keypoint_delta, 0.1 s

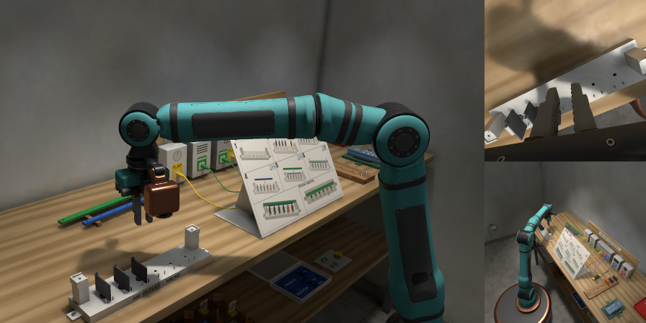R -195 520 949, 0 100 -1, 84 0 54, 16. Base. Camera 649, 2 36 93, 100 -6 0

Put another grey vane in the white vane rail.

R497501582494499511502499494 B500500500
